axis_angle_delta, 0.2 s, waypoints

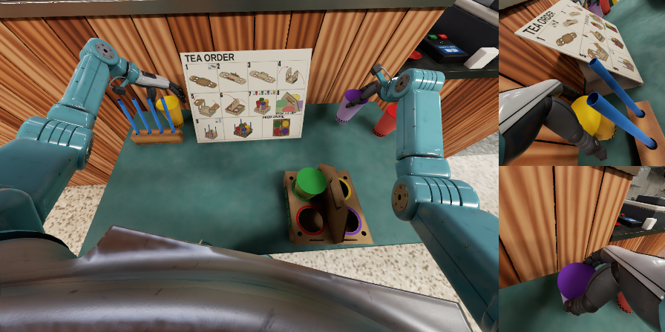R 740 -267 129, 28 45 -85, 85 -53 0, 70, tips 14 6 124, 21 90 125, 5 90 125. L 606 421 100, 0 0 -100, -71 71 0, 96, tips 15 12 123, 21 -106 124, 4 -106 125. Base. Camera 148 13 532, 50 10 -86, 20 -98 0

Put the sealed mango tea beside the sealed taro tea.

right position: -0.3 0.0 0.3; gripper: 5.5; thumb: 0.4 3.0 -0.3; index: -0.1 -2.0 0.0; middle: 0.0 -0.9 -0.1
left position: 0.0 0.0 0.0; gripper: 9.5; thumb: 0.0 -0.7 0.1; index: 0.0 0.7 0.1; middle: 0.0 0.3 0.0
base: 0.0 0.0 0.0
